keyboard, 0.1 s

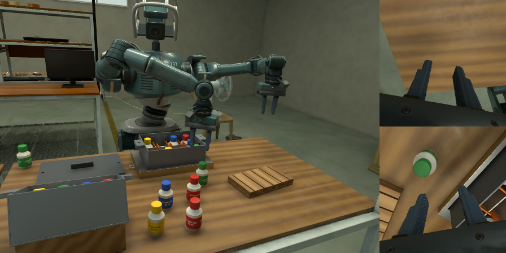R 57 357 847, 0 100 0, -95 0 32, 45. L 358 267 1066, 0 100 1, -100 0 -3, 33. Base. Camera 492, 2 32 95, 100 -6 0

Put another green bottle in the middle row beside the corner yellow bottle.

R> d3 f1 s11
